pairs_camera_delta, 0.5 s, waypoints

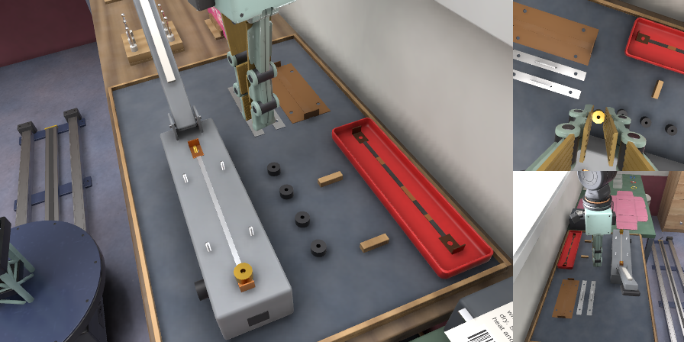R 1 -91 591, 11 68 72, 50 59 -63, 17. Camera 1245, -11 -68 -72

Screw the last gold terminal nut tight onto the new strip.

position x=-19 y=-10 z=-24 rotation rx=-4.7 ry=-29.3 rz=-30.8 grip=-17
